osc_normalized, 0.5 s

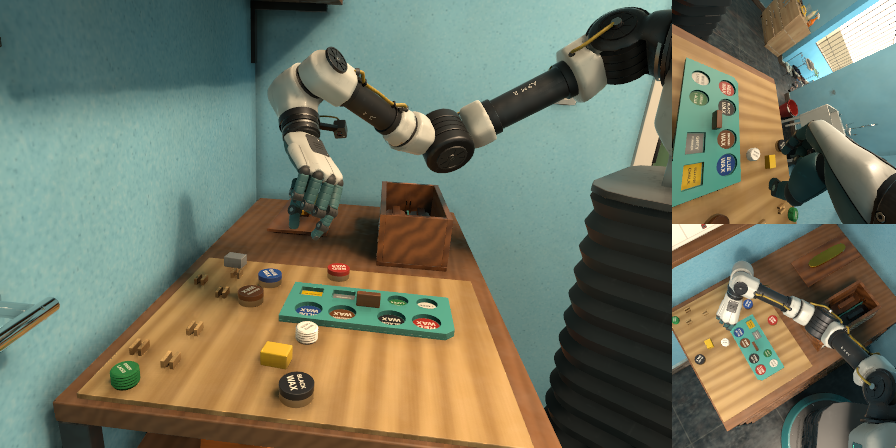R 528 -420 167, 34 -1 -94, 6 100 1, 24, tips 15 20 124, 15 74 125, 6 43 74, -10 40 66, -21 39 59. Base. Camera 959 78 395, -67 -67 -32, -72 69 5

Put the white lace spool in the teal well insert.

[-0.025, 0.016, 0.024, -0.002, -0.009, -0.011, 0.50, 0.000, 0.000, 0.000, 0.000, 0.000, 0.000, 0.000, 0.000, 0.000, 0.000, 0.000, 0.000, 0.000, 0.000, 0.000, 0.056, -0.049, 0.048]
